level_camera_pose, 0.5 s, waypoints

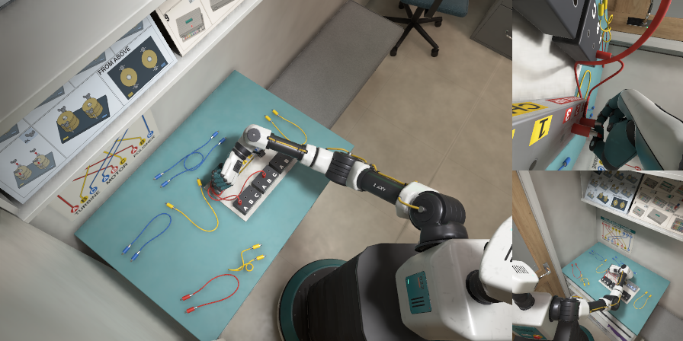R -98 1203 491, -85 52 -11, 11 -3 -99, 0, tips 18 41 104, 19 52 108, 7 43 66, -10 41 59, -22 41 53. Base. Camera 1272, 5 91 41, 100 -5 0
R476801373415552489511497401000t500500500i500500500m500500500r500500500l500500500 B500500500

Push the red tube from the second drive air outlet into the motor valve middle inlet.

R477804374416553489511497401000t504521486i506476479m500501497r500502497l500501498
